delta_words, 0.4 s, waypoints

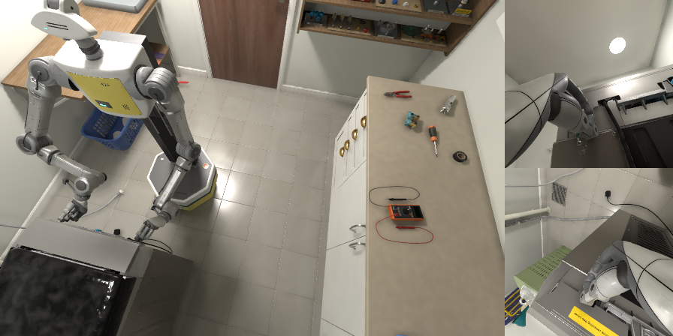R -899 1101 247, -51 0 -86, -15 99 8, 0, tips 19 45 121, 20 54 121, 7 47 71, -11 44 63. L -522 1100 159, -51 2 -86, -15 98 11, 0, tips 18 -42 123, 20 -58 124, 7 -48 70, -11 -45 62. Base. Camera 1090, 1 90 44, 100 -1 0

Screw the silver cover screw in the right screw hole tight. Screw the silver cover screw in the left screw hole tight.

R up 1 near 1 tipnear 4 tipright 16t501517491i503485491m500501497r500501497 L up 2 tipnear 4 tipright 16t503478489i503520487m500499498r500499499 B500500500
